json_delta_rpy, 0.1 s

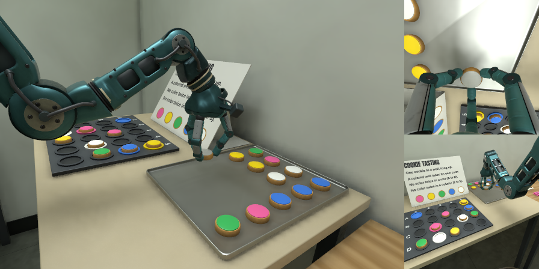R 523 -133 68, 0 0 -100, -83 55 -1, 40, tips 0 -29 152, 24 14 152, -24 14 152. Base. Camera 140 -502 296, 67 66 -33, 72 -70 5

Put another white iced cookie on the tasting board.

{"arm": {"position": {"x": -9.6, "y": 22.5, "z": 2.0}, "rotation": {"roll": 0.1, "pitch": 0.1, "yaw": 1.8}, "grip": 0.17}}
